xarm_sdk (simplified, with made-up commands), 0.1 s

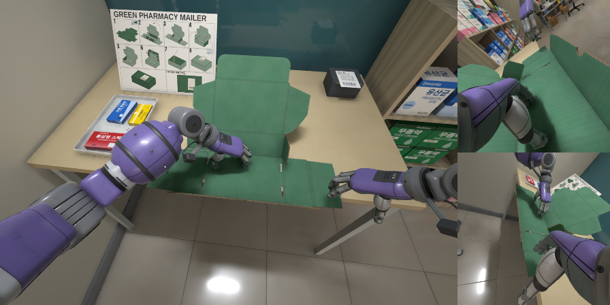R 373 -271 79, -5 -9 -99, 57 82 -10, 94, tips 15 -8 124, 21 101 126, 5 101 125, -12 102 122. L 495 45 17, 6 0 -100, -21 98 -1, 70, tips 16 -3 124, 21 -89 125, 4 -87 125, -13 -89 122. Base. Head 7 53. Camera 141 8 546, 60 7 -79, 12 -99 0
right.set_servo_cartesian([373.3, -270.8, 78.6, -174.3, 0.4, 145.2])
right.set_gripper_position(829)
right.move_thumb(14.7, -7.7, 124.3)
right.move_index(20.9, 100.6, 125.8)
right.move_middle(4.6, 101.2, 125.4)
right.move_ring(-12.2, 102.1, 121.8)
left.set_servo_cartesian([494.9, 45.2, 16.8, -179.3, 3.4, -167.8])
left.set_gripper_position(618)
left.move_thumb(15.8, -3.2, 123.7)
left.move_index(20.9, -88.7, 125.3)
left.move_middle(3.8, -87.4, 125.2)
left.move_ring(-12.7, -88.8, 121.9)
base.move(0.0, 0.0, 0.0)
head.move(6.9, 52.6)

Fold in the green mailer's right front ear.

right.set_servo_cartesian([337.9, -271.9, 58.6, -173.9, 0.0, 138.7])
right.set_gripper_position(828)
right.move_thumb(14.7, -7.8, 124.6)
right.move_middle(3.9, 100.9, 125.3)
right.move_ring(-12.1, 102.1, 121.9)
left.set_servo_cartesian([493.2, 48.6, 1.1, -179.9, 3.1, -167.8])
left.set_gripper_position(583)
left.move_thumb(14.9, -6.5, 124.2)
left.move_index(20.9, -86.4, 125.8)
left.move_middle(3.8, -87.1, 125.4)
left.move_ring(-12.7, -88.7, 121.9)
